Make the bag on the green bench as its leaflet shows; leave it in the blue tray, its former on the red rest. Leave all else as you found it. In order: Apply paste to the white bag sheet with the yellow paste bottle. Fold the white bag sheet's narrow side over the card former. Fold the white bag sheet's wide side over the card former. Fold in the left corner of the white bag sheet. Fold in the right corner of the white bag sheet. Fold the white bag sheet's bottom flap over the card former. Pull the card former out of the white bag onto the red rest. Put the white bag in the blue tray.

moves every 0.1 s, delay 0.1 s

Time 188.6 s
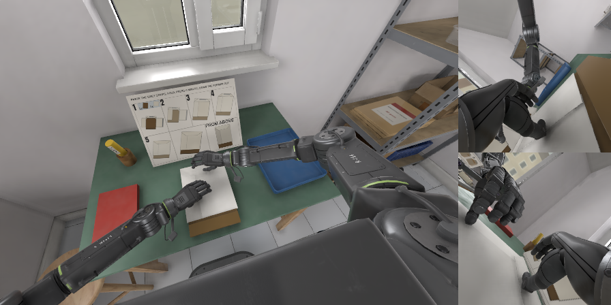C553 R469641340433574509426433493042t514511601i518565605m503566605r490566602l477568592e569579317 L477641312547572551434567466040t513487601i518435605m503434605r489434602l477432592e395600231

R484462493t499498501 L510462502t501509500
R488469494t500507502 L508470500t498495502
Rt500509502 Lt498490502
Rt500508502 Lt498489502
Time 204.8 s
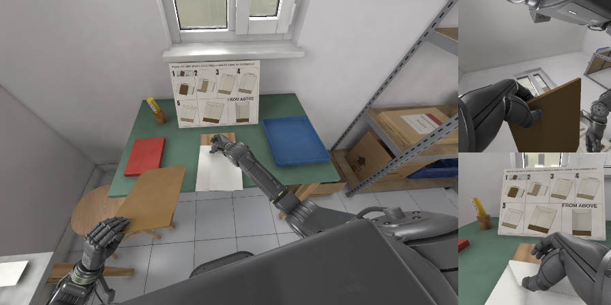C553 R480640370434573519513487598040t510512604i518564605m503565605r490565602l477567592e556615281 L428614283554512583494599490001t514465603i517450605m505453605r490457602l478456591e402595185

R505476489513484506500t502505500i500496500m500496500r500495500l500497500 L463498563
R506482483515482507500t501505500m500496500l500497500 L463498563500498500500
R508488478515482507500t501502500m500500501l500496500 L463498563500497500500
R508492475515481507500t501507499i500496499m500499500 L463498562
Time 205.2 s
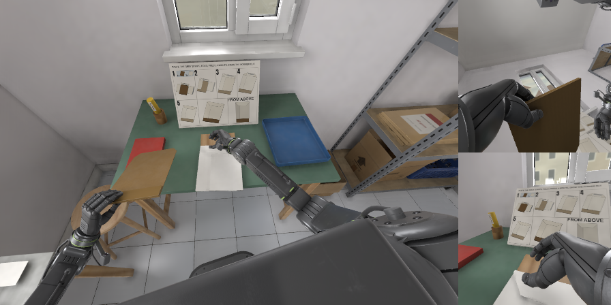C553 R481632367427567517498473596029t512518604i518559605m503560605r490559602l477563592e567613283 L416613303553511584494599491001t514465603i517450605m505453605r490457602l478456591e399601202

R509494473515481507500t500501500i500499500 L463498562
R509496473515481507500t500506499i500497500m500498500 L465498560500498500500
R510497472515481507500t500499500i500502500 L469498553500498500500
R510497472515481507500i500501500 L474497545
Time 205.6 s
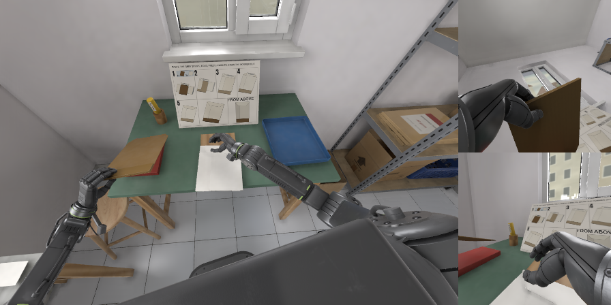C553 R483630358420559512482457589024t513522604i518557605m503559605r490559602l477561592e580607285 L404613322552510585495599491001t514465603i517450605m505453605r490457602l478456591e397603222

R511497472515481507500 L483498530
R511497472515481507500
R511497471515481507500
R511497470515482506500 Lr501506497
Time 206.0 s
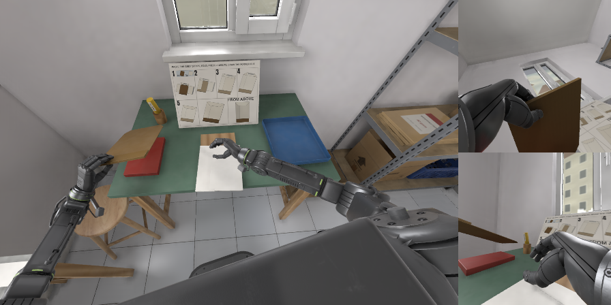C553 R485629350415552505469442576026t513521604i518558605m503559605r490559602l477561592e588599289 L399613331551510585495599491001t514465603i517450605m505453605r490457602l478456591e398603230

R512499464515491503500
R514501459515502499500
R515502454516511496500
R516502452516515494500
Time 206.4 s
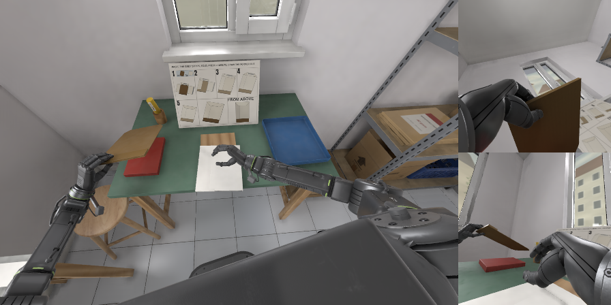C553 R489629339413549507465430563026t513520604i518558605m503559605r490559602l477561592e593600281 L399613331551511586495599491001t514465603i517450605m505453605r490457602l478456591e398603230

R517503451516517493500
R517504452516518493500
R517505453516519493500
R517506453516520493500
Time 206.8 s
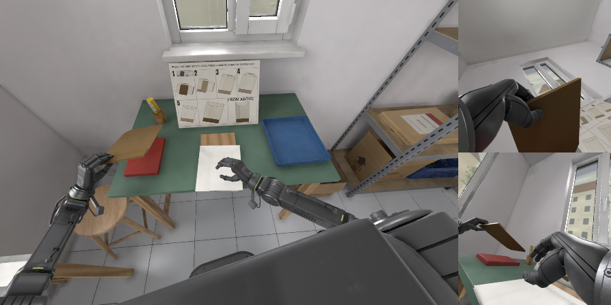C553 R493629325420552530470422556026t513520604i518558605m503559605r490559602l477561592e593608254 L399613332551511586495599491001t514465603i517450605m505453605r490457602l478456591e397603231

R517509455516520493500
R516515458516520493500
R512525470516519493500e460502433 Li499525486
R507535482516519493500e453506452
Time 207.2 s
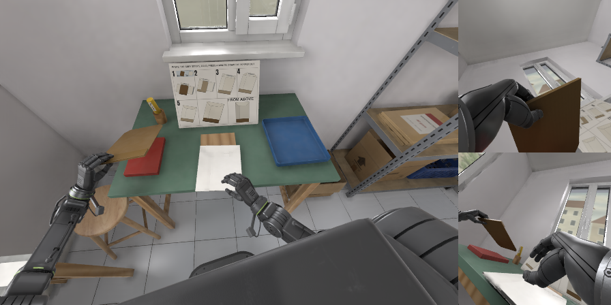C553 R498632312432550554475415547026t513520604i518558605m503559605r490559602l477561592e584609228 L399613332551511586495599491001t514465603i517450605m505453605r490457602l478456591e398603231

R502539493515518493500
R499538498514516494500 Li498524487
R499528500510512495500
hold
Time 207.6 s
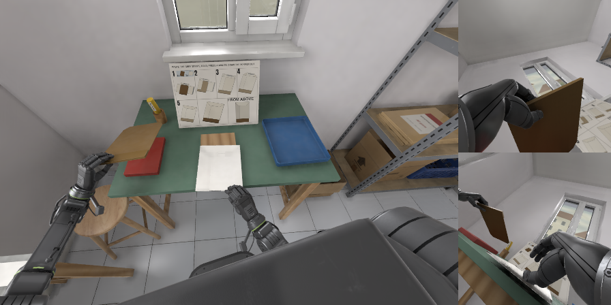C553 R500644311447544573477410537026t513520604i518558605m503559605r490559602l477561592e570612220 L399613332551511586495599491001t514466603i518451605m505454605r490457602l478456591e398603231

R500507499 Li498523488r501507496
hold
hold
hold
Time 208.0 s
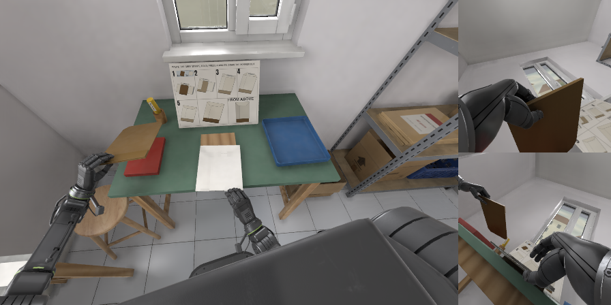C553 R500647311451542576477409535026t513520604i518558605m503559605r490559602l477561592e568613220 L399613332551511586495599491001t514466603i517451605m505454605r489458601l478456591e398603231

hold
hold
R502499499 L501498499
hold
L502498498
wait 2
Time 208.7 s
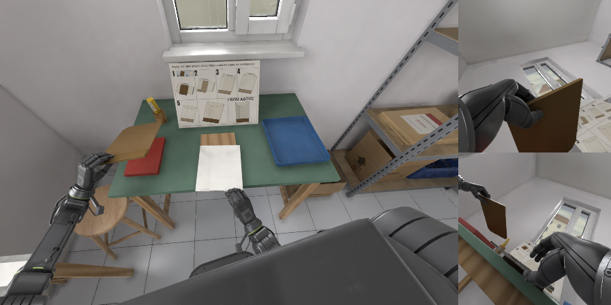C553 R500646310451542576477409535026t513520604i518558605m503559605r490559602l477561592e568613220 L399613332551511586495599491001t514466603i517451605m505454605r489458601l478456591e398603231

L501499499
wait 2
R502502505 L501508499498500502500
R503505511 L501517499495500503500
R503506516 L501524500493500505500
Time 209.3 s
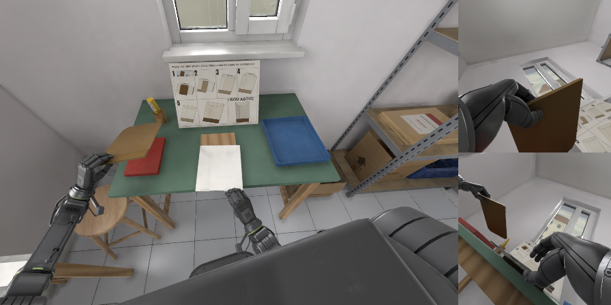C553 R500647311451542576477409535026t513520604i518558605m503559605r490559602l477561592e568613221 L399614332550512586494599490001t514466603i517451605m505454605r489458601l478456591e398603231

R502506518 L501527500492500505500
R502503519 L501528500491500505500t497473485i499523487r502508496
R501502519 L501529499491500505500
R501500520 L501529499491500505500
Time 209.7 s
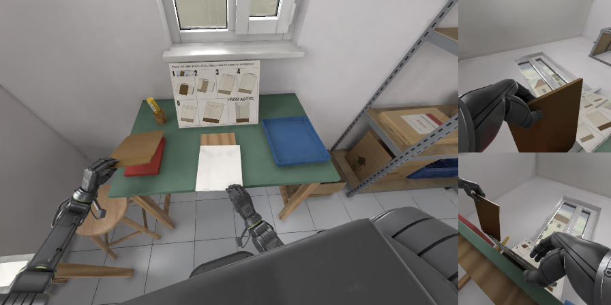C553 R500648317451542576477409535026t513520604i518558605m503559605r490559602l477561592e567615225 L399623332550522584489598481001t514466603i517451605m505454605r489458601l478456591e398603233

R501500519500500501500 L501529499491500506500
R501500514 L501528500491500506500
L501528500491500506500
L501528500490500506500t498470484i499520489m499508496r501507496
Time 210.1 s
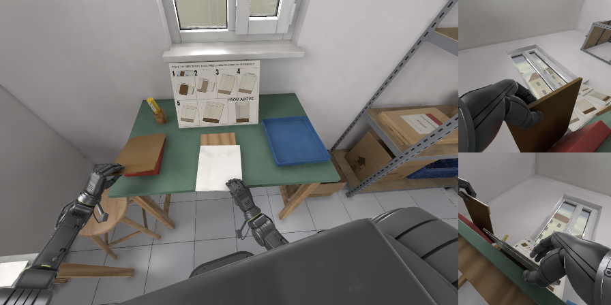C553 R500649322451542576477409535026t513520604i518558605m503559605r490559602l477561592e567617229 L399633332548532581483595472002t513468604i517453604m505454604r490458601l478456591e399603235

R501499500 L501529500490500506500
L501527500491500505500t499468483i499518491
L501524500492500504500
L501517500493500503500
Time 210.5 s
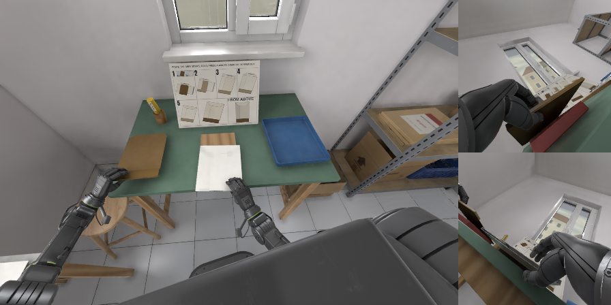C553 R501649323451542576477409535026t513520604i518558605m503559605r490559602l477561592e567617230 L399642332546542578478591464004t512470604i518454604m504453604r489456602l478456591e400603238

L501510500
hold
hold
Lt502469484m500513495r502511494
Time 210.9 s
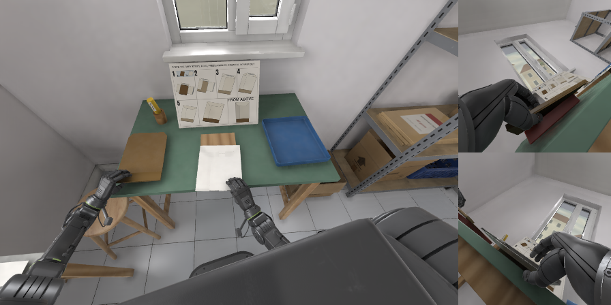C553 R500649323451542576477409535026t513520604i518558605m503559605r490559602l477561592e567617230 L399644332546544577478590463005t510469604i518453604m504450605r489454602l477455591e400603239

Rt500501500i500498500m500497500r500497500l500498500 Lt501476489i499514493m500510496r502508496
Rt500504500i500496500m500495500r500495500l500495500 Lt500491497i500505498m500503499r501503499
Rm500495500r500494500 Lt500501500i500499500m501500500r501499500l500499500
Ri500496500m500495500r500494500l500495500 Lt500501500m501499500r500499500l500498500
Rt500503500i500496500m500495500r500494500l500494500 Lt500501500i500499500m500498500r500498500
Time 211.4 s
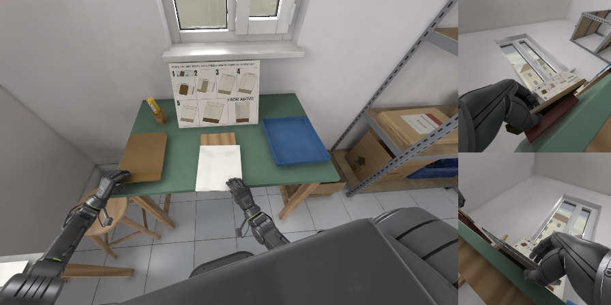C553 R500649323451542576477409535019t513523604i518555605m503554605r490554602l477556592e567617230 L399645332546545577477589461009t511472604i518451604m504450605r489453603l477455591e400603239

Ri500496500m500495500r500494500l500494500 L500500500t500501500i500498500m500497500r500498500l500497500
Rt499504500i500496500m500495500r500494500l500494500 Lt500504500i500494500m500494500r500492500l500493500
Rt499504500i500496500m500495500r500494500l500494499 Lt501506500i500492501m500493500r499487500l498489501
R501499500500500500500t499505500i500496500m500494500r500494500l500494499 L500499500500500501500t502507500i500491501m500495500r501491499l499490501
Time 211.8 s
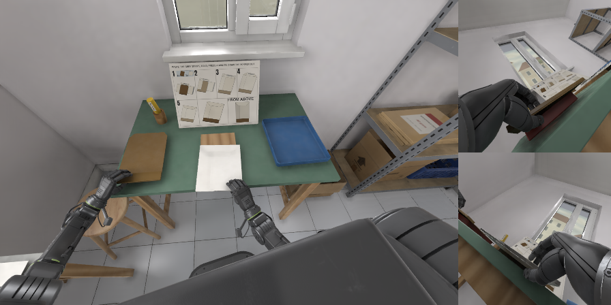C553 R501649323451542576477409535013t513524605i518550605m503548606r489547603l477549592e567617229 L399645332545547576477588460016t511475604i518447604m504445605r489448603l478449591e400603239

Rt499501500i500495500m500499500r500499499 Lt502504500i500497501m500498500r501496499l500493501
R501500500i500495500m500500499l500497500 Lt501501500r501501499
Ri500495500 Lt500499500
Rt500507499i500499500m500497499r500499500l500497500
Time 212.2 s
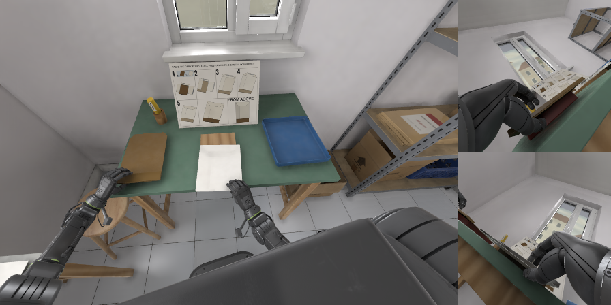C553 R501648323451542576477409535011t513524605i518546606m503547606r489546602l477544591e567617229 L399645332545547576476588460026t513480604i518442606m504442605r489441602l477441592e400603239

Rt500513497i500496498m500495499r500499500
Rt501518494i499494496m500494498r500498499
Rt501519494i499492496r501497499 L501499499
Rt501517495m501493497
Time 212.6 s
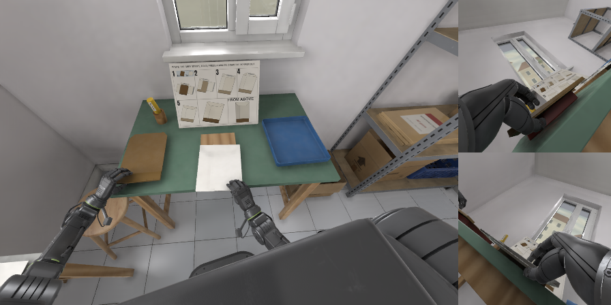C553 R501648323451542576477409535007t514527604i518546605m503547606r489545602l477542591e567617230 L399645332545547576476588460025t513480604i518442606m504442605r489442602l477440592e400603239

Rt500514496r501497499
Rm501492496r500496498
R500501500
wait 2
R501488500 L504499489
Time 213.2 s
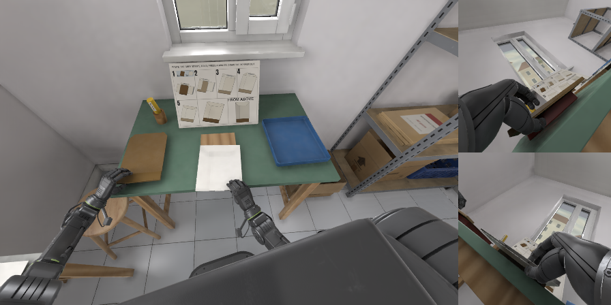C553 R501648323451541577477409535006t513528604i517546605m503547606r489545602l477542591e567617230 L399645332545547576476588460025t513479604i518442606m504442605r489442602l477440592e400603239

R501474500 L507499477
R501458500500499500500 L511498463
R501446499501499501500 L513495454
R502438499t500509497r501499500 L517485454499498501500
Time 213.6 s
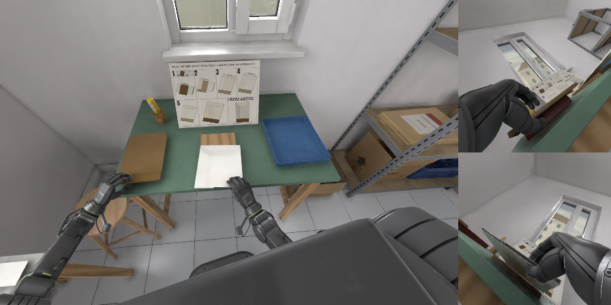C553 R501638323451542576477409535004t514529604i517546605m504545605r489543601l477542591e569615226 L401645323545547576476588459025t513479604i518442606m504442605r489442602l477440592e397603226

R505435501502499502500t500511497i500491497m500495498 L521474460497497501500t500503500i500497500m500497500r500497500l500496500
R517441507t499509497i500492497 L524462469495496502500t500509500i500491500m500492500r500491500l500491500
R531452513502499502500t499507497i500493497m500496498 L525453477494496503500t500514500i500486500m500486500r500487500l500486500
R545469520502499502500t499507498 L526449481494496503500t500517500i500483500m500483500r500485501l500486499
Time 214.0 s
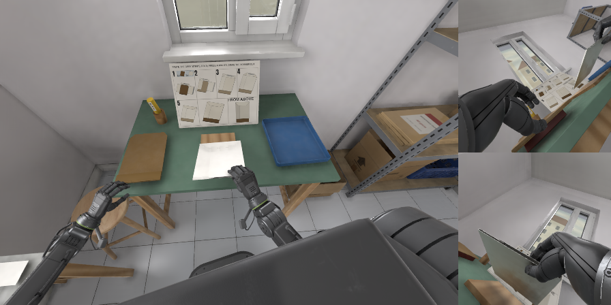C553 R505620325449540576478408534003t513529604i518545605m503544605r490543602l477542591e575613225 L407636312540552576476586454039t512486604i518435606m504434605r489434602l477431592e393597207

R554484525 L526450484494496503500t500518500i500482500m500482500r500484500l500487497
R560494528502499501500t500510497 L520463489496497502500t500518499i500482499m500482500r500481500l500490496
R562499529502499501500t500512496 L513478494t500513499m500487500
R563501530502499501500i499493497 Ll499493497
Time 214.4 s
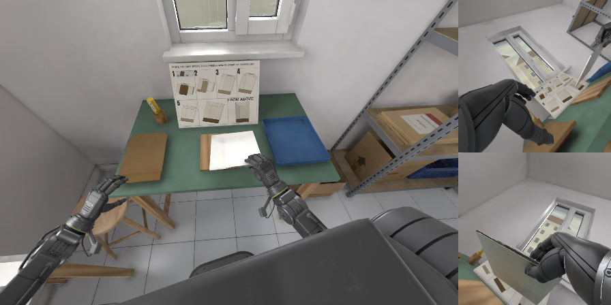C553 R521616333447538576478408532003t513529604i518545605m503544605r490543602l477542591e589608232 L413624308535557574475582449081t512508604i518413605m504413605r489413603l477418589e389588198

R563502531502499501500t500513496i499492497m500495498 L502496499500500500500l499494497
R563502531502500501500t500512496 Li500499500
R563502530502500501500 Lr500499500
R563502530502500501500
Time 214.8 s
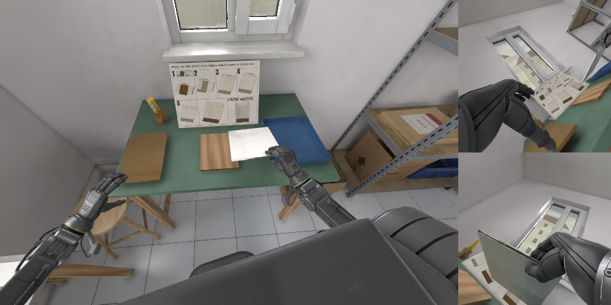C553 R540617342446536576479407530003t513529604i518545605m503544605r490543602l477542591e601601240 L413623308535557574475582448081t512510603i518411604m504410605r489410602l476412586e388588197

R563503530502500502500
R564503530502500502500
R564503529502500501500
R564503529502500501500
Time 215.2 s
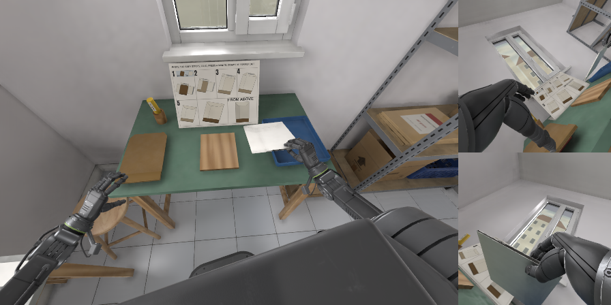C553 R560617351444534576480406528003t513529604i518545605m503544605r490543602l477542591e607595248 L413623308535557574475582448081t512510603i518411604m504410605r489410602l476412586e388588197

R564502529
R563503529502500501500
R560503528
R554502525501499501500
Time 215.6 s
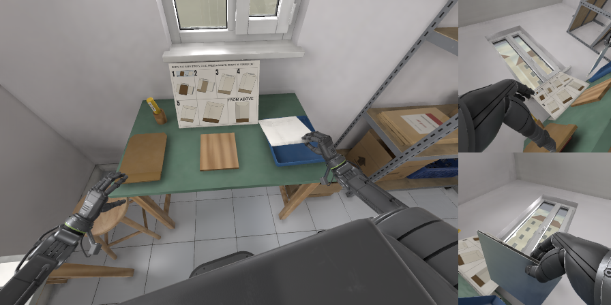C553 R579618360443532576481405526003t513529604i518545605m503544605r490543602l477542591e610591259 L413623308535557574475582448081t512510603i518411604m504410605r489410602l476412586e388588197

R546502521
R531501513
hold
R507500502
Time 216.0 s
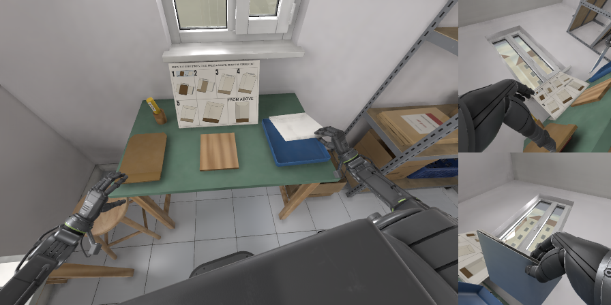C553 R590619366442531576482405525003t513529604i518545605m503544605r490543602l477542591e609590267 L413623308535557574475582448081t512510603i518411604m504410605r489410602l476412586e388588197

Rt499506498i499493497
hold
hold
Ri500494498m501496498
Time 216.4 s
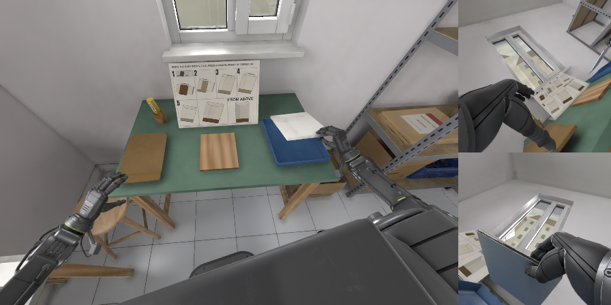C553 R591619366443531576482405525003t513528604i517545605m503543605r490543602l477542591e609590267 L413623308535557574475582448081t512510603i518411604m504410605r489410602l476412586e388588197

hold
L499500499
hold
hold
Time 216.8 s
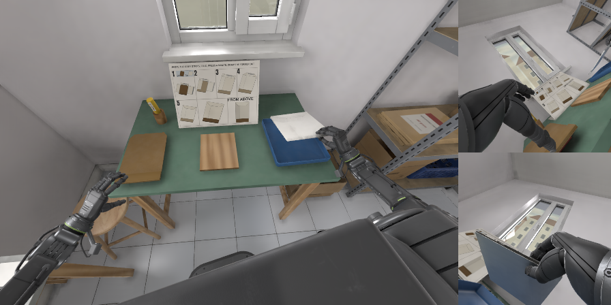C553 R591619366443531576482405525003t513528604i518545605m503543605r490543602l477542591e609590267 L413623308535557574475582448081t512510603i518411604m504410605r489410602l476412586e388588197

hold
R500511499500500499500
R500522499498500498500
R499530499493501495500
R499532499488501491500
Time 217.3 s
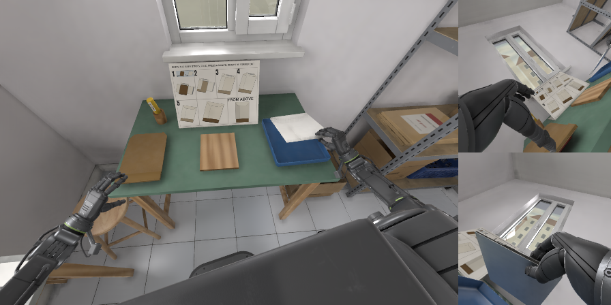C553 R591623366443533575481405526003t513528604i518545605m503543605r490543602l477542591e607592269 L413623308535557574475582448081t512510603i518411604m504410605r489410602l476412586e388588197

R499531500484501487500
R499531500481501486500t500509497i499493497
R499531500480501485500t500511497m500495497
R499531500480501485500t501513496i499493497
